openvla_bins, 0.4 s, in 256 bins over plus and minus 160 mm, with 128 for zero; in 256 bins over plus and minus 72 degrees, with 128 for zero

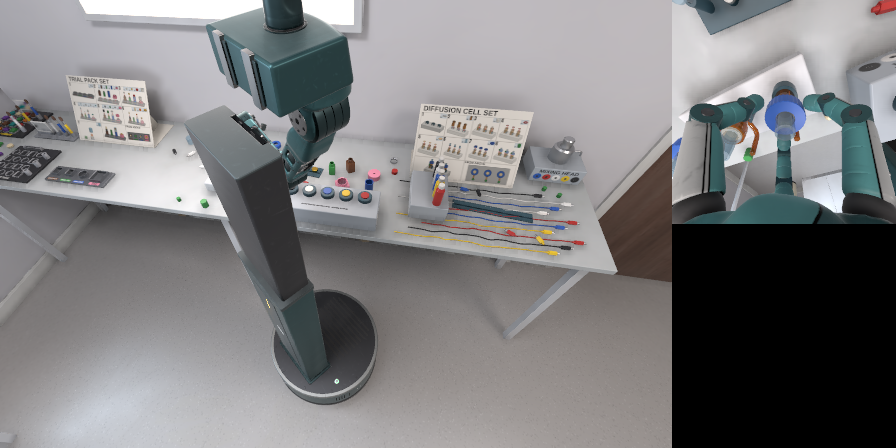R -331 -245 1299, 4 62 79, 40 71 -58, 53, tips 0 -35 152, 30 17 153, -30 17 152. Base. Camera 986, -3 -62 -79

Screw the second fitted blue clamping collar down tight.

128 128 127 127 129 129 76 128 132 128 124 126 128 131 126 128 128 128 128
